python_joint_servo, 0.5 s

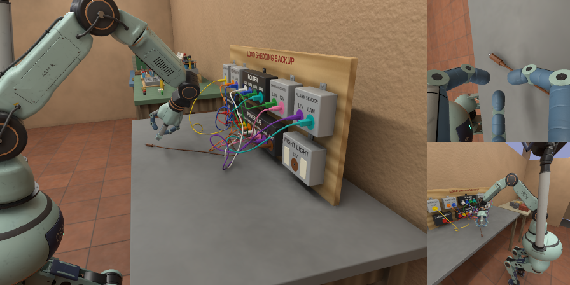R joints -21 30 95 -144 -66 -136, 358 308 64, -44 47 -77, 56 -52 -64, 27, tips 0 -21 133, 18 11 133, -19 11 133. Torso joints 171. Base. Camera 315 -786 424, 22 91 -35, 97 -25 -4
arm.servo_j([-0.371, 0.528, 1.657, -2.511, -1.157, -2.375])
arm.gripper.move(0.027)
arm.move_thumb(0.000, -0.021, 0.133)
arm.move_index(0.018, 0.011, 0.133)
arm.move_middle(-0.019, 0.011, 0.133)
torso.move(0.171)
base.move(0.000, 0.000, 0.000)

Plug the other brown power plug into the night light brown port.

arm.servo_j([-0.401, 0.603, 1.612, -2.528, -1.200, -2.406])
arm.move_thumb(0.000, -0.022, 0.133)
